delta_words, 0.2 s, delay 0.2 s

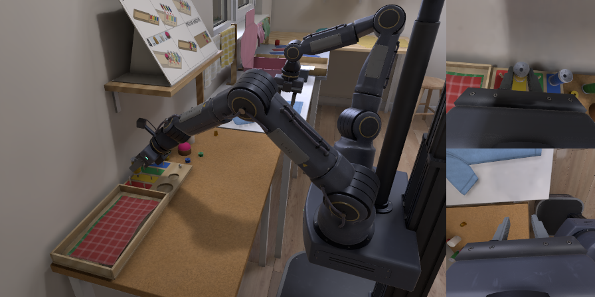R 239 513 1230, -9 100 3, 95 9 -29, 46. L -292 580 911, -70 68 21, 30 0 96, 28. Base. Camera 1405, -1 50 87, 100 1 0

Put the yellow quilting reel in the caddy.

R right 0 L down 11 close 4 B500500500
